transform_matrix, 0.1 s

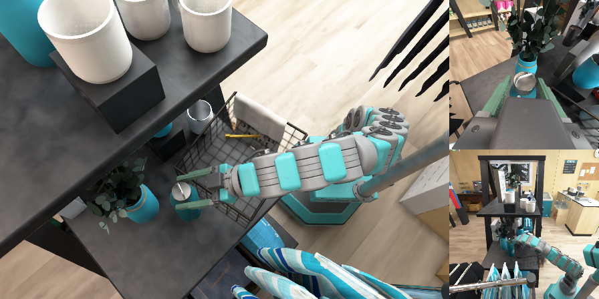R 632 292 222, 84 3 -54, 4 -100 0, 58. Camera 541 472 916, -1 -39 -92, -100 -1 2
matrix: 0.536 0.035 0.843 0.632 0.020 -0.999 0.029 0.292 0.844 0.001 -0.536 0.222; gripper: 0.058

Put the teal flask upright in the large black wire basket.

matrix: 0.509 0.293 0.810 0.631 0.153 -0.956 0.250 0.291 0.847 -0.003 -0.531 0.224
